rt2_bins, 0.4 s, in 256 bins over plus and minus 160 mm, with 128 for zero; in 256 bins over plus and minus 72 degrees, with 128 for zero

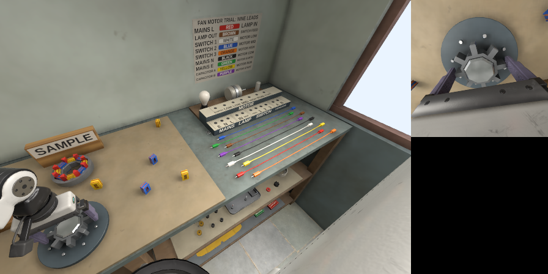R 583 200 49, 3 0 -100, 0 100 0, 110. Base. Head -30 43. Camera 242 -41 553, 64 -36 -68, -49 -87 0

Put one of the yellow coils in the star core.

0 128 127 139 128 128 128 0 128 128 128 128 128
